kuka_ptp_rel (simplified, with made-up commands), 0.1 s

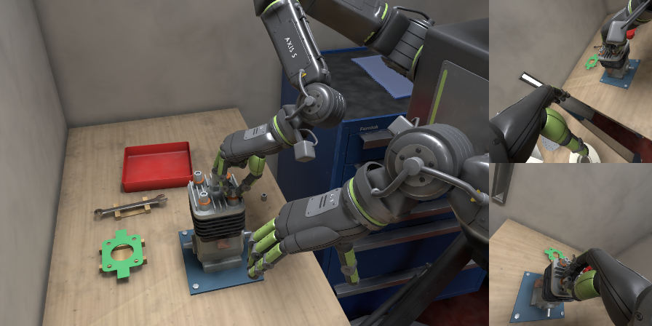R joints 122 26 -128 129 60 -86 133, 447 -157 205, 18 -11 -98, 86 -47 21, 4, tips 16 36 124, 24 55 125, 5 56 124, -10 40 61, -21 40 54. L joints 101 50 -87 118 83 -65 33, 452 113 276, 0 0 -100, -78 62 0, 96, tips 15 12 123, 21 -106 124, 4 -106 125, -13 -107 122, -28 -104 102. Torso joints 432. Base. Camera 667 438 706, -31 -76 -57, -93 38 0

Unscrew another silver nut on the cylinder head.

R: PTP_REL {A1 1.53, A2 6.50, A3 -2.12, A4 1.18, A5 -4.79, A6 10.22, A7 -11.43}
R: GRIP(0.0)
R: SET_little({little_x -0.6, little_y -0.1, little_z -1.6})
L: PTP_REL {A1 -0.01, A2 0.10, A3 0.01, A4 0.00, A5 0.05, A6 0.03, A7 -0.10}
